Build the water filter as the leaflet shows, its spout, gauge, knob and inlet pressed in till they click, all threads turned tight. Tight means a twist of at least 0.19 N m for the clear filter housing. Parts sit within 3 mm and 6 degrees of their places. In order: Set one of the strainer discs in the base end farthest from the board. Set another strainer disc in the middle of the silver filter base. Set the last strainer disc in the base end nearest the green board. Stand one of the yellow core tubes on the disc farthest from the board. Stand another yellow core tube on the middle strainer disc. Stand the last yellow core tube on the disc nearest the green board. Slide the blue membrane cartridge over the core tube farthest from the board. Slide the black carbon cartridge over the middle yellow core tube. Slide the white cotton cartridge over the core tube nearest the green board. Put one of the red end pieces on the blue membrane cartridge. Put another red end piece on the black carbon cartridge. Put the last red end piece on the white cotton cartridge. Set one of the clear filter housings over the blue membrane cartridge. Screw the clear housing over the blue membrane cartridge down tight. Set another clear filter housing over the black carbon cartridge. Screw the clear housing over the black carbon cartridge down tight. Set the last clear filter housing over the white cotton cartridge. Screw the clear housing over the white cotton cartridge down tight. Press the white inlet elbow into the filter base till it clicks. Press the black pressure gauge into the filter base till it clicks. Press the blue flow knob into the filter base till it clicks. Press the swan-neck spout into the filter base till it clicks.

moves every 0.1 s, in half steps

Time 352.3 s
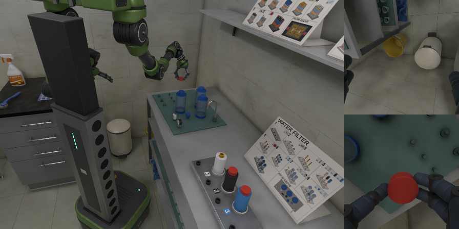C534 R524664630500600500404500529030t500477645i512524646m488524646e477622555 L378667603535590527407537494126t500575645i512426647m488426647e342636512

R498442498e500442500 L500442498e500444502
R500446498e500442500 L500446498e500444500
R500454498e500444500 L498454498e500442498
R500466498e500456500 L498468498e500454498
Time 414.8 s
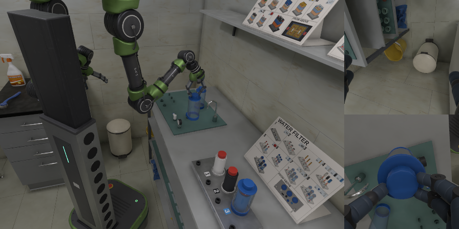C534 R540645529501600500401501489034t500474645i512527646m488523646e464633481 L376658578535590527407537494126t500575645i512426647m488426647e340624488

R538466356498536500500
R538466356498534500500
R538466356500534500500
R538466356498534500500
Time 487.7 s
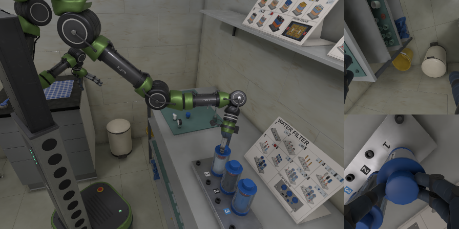C534 R566666437500600500548500588035t500473645i512525646m488525646e488604451 L370658570540590518409537516126t500575645i512426647m488426647e314624491

hold
hold
R496494502500504500500
hold
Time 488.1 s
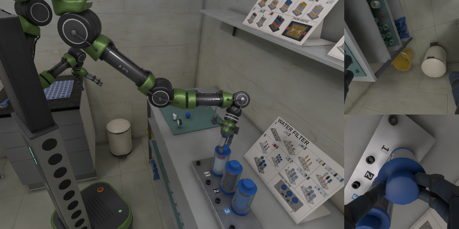C534 R566666437499600500556501583035t500473645i512525646m488525646e490602450 L370658570540590518409537516126t500575645i512426647m488426647e314624491

hold
Rt500514496i500490497m500489497
Rt500505499i500497499m500496499
R498496502500498500500t500499500i500501500m500501500
R498496500500492500500t500498500i500502500m500502500
R498496500500458500500t500497500i500503500m500503500
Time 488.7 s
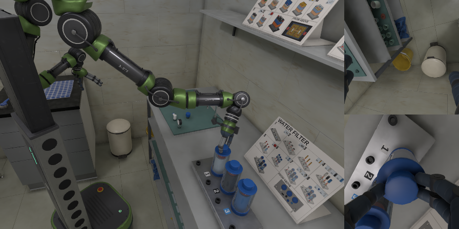C534 R566665437499600500556501583039t500470645i512526646m488527646e490602450 L370658570540590518409537516126t500575645i512426647m488426647e314624491

R496496500500420500500t500497500i500504500m500504500
R496498500500388500500t500496500i500505500m500505500
R494498500500372498500t500496500
R494498498498366498500t500499500
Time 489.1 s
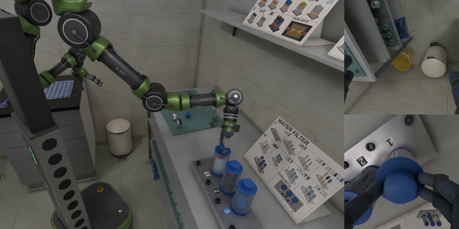C534 R566665438499600501509499600048t500466645i512531646m488531646e482610451 L370658570540590518409537516126t500575645i512426647m488426647e313624491

R494496498498364498500
R496496498498364498500
R496496498498364498500
R496498498498364498500
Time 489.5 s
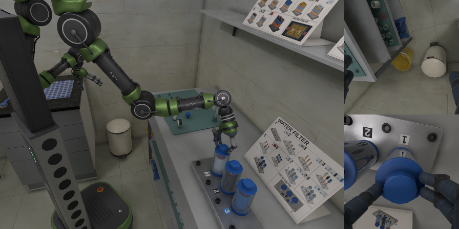C534 R566665438499600500440499580049t500466645i512532646m488532646e470619450 L370658570540590518409537516126t500575645i512426647m488426647e313624491

R498498498500370496500
R498496496500404496500
R500496496500444496500
R498496498
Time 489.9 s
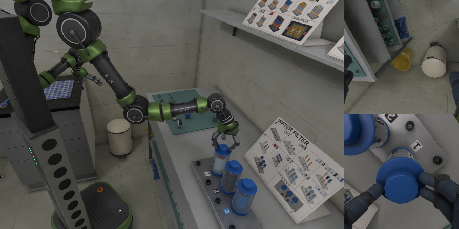C534 R566665437500600500406500534049t500466645i512532646m488532646e464622447 L370658570540590518409537516126t500575645i512426647m488426647e313624491

hold
hold
hold
Rt500504500i500496500m500496500
Rt500505500m500495500
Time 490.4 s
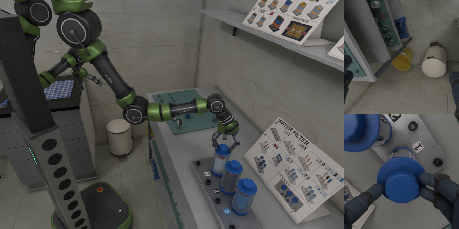C534 R566665437501600500405501531047t500467645i512531646m488532646e463623447 L370658570540590518409537516126t500575645i512426647m488426647e313624491

R496498500500502500500t500505500i500496500
Rt500505500i500495500m500495500
R496498500t500500501m500496500
R496498500500508500500t500505499
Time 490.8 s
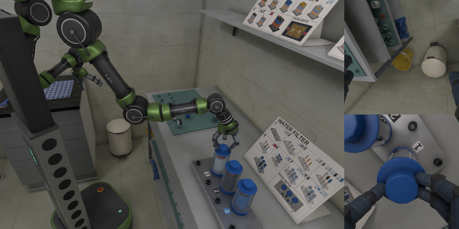C534 R566665437501600500405501531039t500471646i512527646m488527647e463622447 L370658570540590518409537516126t500575645i512426647m488426647e313624491

R496498500500542500500t500513496i500493498m500492498
R496498500500580500500t500520493i500488496m500487496
R496498500500612500500i500488496m500487496
R496498500498628500500t500520493i500486496m500486496
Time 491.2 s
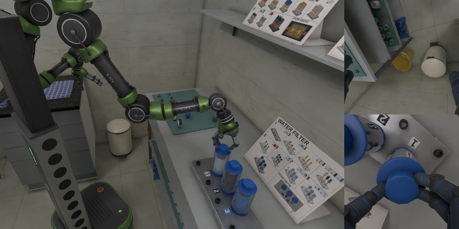C534 R566665437500600500420500560035t500473645i512525646m488525646e466621448 L370658570540590518409537516126t500575645i512426647m488426647e313624491

R496498500498636500500
R496498502498638500500
R496496502498638500500
R496496502496638500500
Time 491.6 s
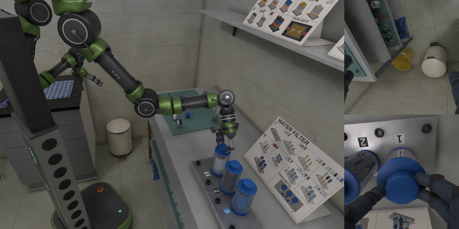C534 R566666437500600501480499598035t500473645i512525646m488525646e476614451 L370658570540590518409537516126t500575645i512426647m488426647e314624491

R496496502496638502500
R496496500498632502500
R496496500498598502500
hold
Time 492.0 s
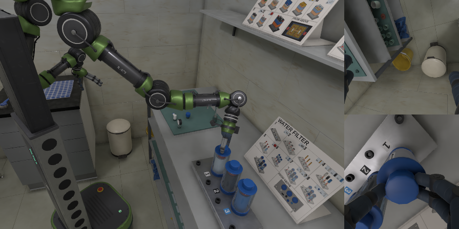C534 R566666437500600500548500588035t500473645i512525646m488525646e488604450 L370658570540590518409537516126t500575645i512426647m488426647e314624491

hold
hold
hold
hold
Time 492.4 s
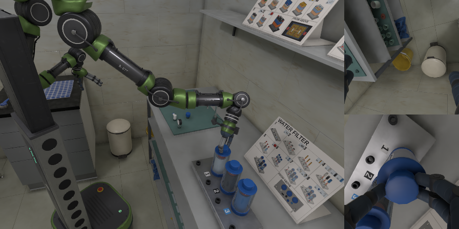C534 R566666437499600500557501582035t500473645i512525646m488525646e490602450 L370658570540590518409537516126t500575645i512426647m488426647e314624491

R496496502t500515496i500490498m500489497
Rt500505499i500496499m500496499
Rt500499500i500501500m500501500
R496496502500492500500t500498500i500502500m500502500
R496498502500458500500t500497500i500503500m500503500
R496498500500420500500t500497500i500504500m500504500
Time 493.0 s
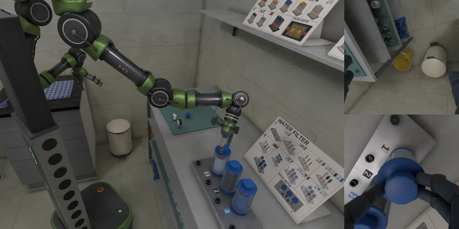C534 R566666437499600500552500586040t500470645i512527646m488527646e489603450 L370658570540590518409537516126t500575645i512426647m488426647e314624491

R496498500500388498500
R496496500500372498500t500498500
R496496498498366498500t500499500
R496496498498364498500t500500499i500501500m500502500
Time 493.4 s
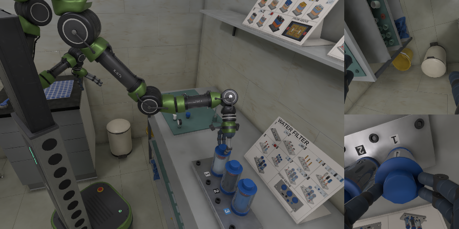C534 R566666438500600501491499600046t500467645i512530646m488530646e478613451 L370658570540590518409537516126t500575645i512426647m488426647e313624491

R494498498498364498500t500501500i500501500
R496498498498364498500t500500501i500502500m500502500
R496498498498364498500
R498496496498370496500t500499500
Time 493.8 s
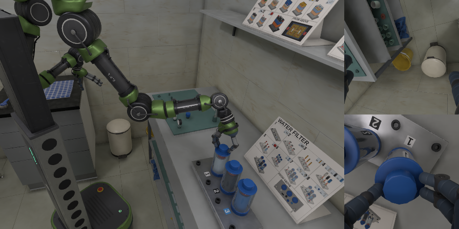C534 R566666438499600500426499567047t500467646i512532646m488532646e467620449 L370658570540590518409537516126t500575645i512426647m488426647e313624491

R498496496500404496500
hold
hold
R498496500500492498500
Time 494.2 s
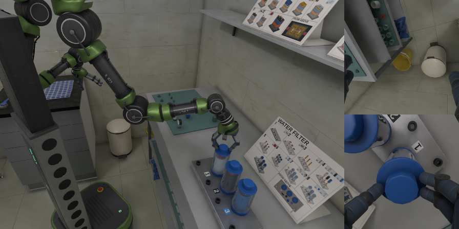C534 R566666437500600500405500531048t500467645i512532646m488532646e464622447 L370658570540590518409537516126t500575645i512426647m488426647e313624491

hold
hold
R496498500
Rt500504500i500497500m500496500
Ri500496500
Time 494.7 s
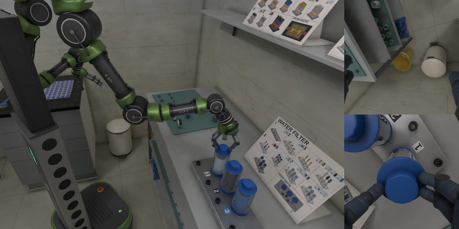C534 R566666437501600500405501530046t500468645i512531646m488531646e463623447 L370658570540590518409537516126t500575645i512426647m488426647e313624491

R496498500500502500500t500505500m500495500
Rt500505500i500496500m500496500
Rt500501500i500496500m500496500
Rt500499500i500496500
